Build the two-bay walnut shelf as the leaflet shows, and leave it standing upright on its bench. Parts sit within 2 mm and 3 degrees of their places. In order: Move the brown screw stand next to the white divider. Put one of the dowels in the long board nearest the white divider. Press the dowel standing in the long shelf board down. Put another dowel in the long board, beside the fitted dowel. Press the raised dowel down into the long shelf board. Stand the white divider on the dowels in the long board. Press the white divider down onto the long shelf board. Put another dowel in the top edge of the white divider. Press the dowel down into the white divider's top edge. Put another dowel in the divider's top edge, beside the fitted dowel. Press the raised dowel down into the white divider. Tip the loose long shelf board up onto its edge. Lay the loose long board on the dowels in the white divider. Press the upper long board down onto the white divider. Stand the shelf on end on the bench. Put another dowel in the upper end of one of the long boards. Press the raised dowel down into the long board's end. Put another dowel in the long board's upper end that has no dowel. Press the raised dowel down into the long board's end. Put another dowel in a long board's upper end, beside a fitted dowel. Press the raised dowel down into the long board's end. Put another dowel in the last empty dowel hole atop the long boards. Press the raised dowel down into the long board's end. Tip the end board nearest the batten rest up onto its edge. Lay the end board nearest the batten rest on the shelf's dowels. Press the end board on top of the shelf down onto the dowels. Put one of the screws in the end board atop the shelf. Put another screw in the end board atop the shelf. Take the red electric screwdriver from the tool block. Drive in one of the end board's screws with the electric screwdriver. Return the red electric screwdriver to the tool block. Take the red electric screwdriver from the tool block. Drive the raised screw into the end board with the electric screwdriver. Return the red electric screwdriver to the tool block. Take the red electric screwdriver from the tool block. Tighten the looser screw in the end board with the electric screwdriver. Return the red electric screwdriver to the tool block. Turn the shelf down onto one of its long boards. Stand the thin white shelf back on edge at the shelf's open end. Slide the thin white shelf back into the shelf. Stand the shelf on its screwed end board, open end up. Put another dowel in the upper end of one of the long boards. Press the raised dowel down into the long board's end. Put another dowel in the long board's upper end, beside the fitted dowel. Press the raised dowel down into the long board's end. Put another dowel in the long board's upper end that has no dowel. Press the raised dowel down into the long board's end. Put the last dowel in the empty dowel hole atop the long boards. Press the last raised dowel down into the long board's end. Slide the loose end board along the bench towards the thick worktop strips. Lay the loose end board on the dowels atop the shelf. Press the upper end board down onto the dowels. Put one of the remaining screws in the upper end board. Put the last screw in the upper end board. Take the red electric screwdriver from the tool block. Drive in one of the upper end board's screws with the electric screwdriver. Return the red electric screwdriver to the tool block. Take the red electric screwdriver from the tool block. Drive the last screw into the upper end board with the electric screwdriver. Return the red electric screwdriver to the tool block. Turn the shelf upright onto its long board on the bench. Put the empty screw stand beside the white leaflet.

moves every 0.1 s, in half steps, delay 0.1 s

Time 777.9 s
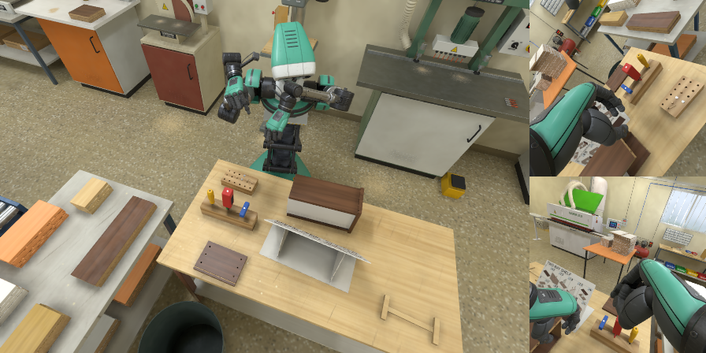C552 R496669456539581456480461410000t521544580i518548625m506544574r490540566l477539560e472722517 L524705456507600499565496576022t515472624i524434626m507435625r490460566l479461559e606694509

B515552499
B516557498
B517562498
B518566498
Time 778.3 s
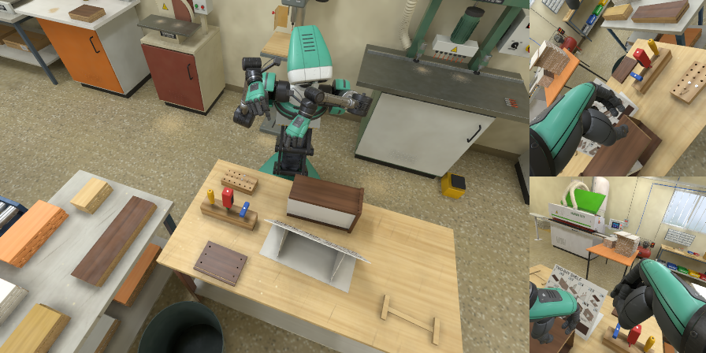C552 R517669447538581456479461410000t521544580i518548625m506544574r490540566l477539560e494722508 L545705447506600499565496576022t515472624i524434626m507435625r490460566l479461559e629694499

B519567498
B519567499
B519566499
B518564498
